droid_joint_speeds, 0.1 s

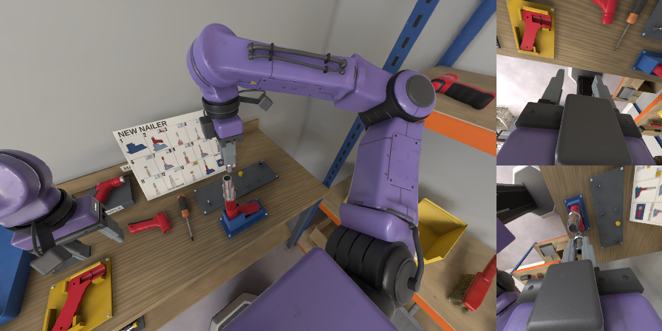R joints 140 49 73 111 -10 -123 22, 395 -175 338, 0 0 -100, 99 -16 0, 15. L joints 142 43 59 119 -25 -98 90, 399 143 251, 2 1 -100, -6 -100 -1, 56. Torso joints 704. Base. Head -34 46. Camera 117 -45 621, 57 -39 -72, -57 -82 0

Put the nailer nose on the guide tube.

[-0.02, -0.03, 0.01, 0.04, -0.02, 0.05, -0.05, 1.00, 0.00, 0.00, 0.00, 0.00, 0.00, 0.00, 0.00, 0.41, 0.001, 0.000, 0.000, 0.00, 0.00, 0.00]
